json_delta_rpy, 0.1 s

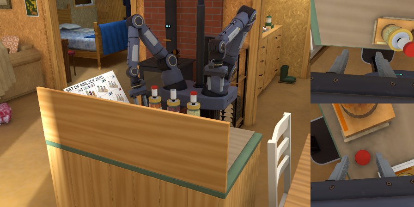R 340 -228 56, 9 33 -94, 96 -26 -1, 55. L 363 263 251, 0 0 -100, 0 -100 0, 55. Base. Camera 1903 857 783, -79 -50 -35, -52 85 -3

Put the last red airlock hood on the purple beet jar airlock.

{"left": {"position": {"x": -0.3, "y": 0.3, "z": 0.0}}}
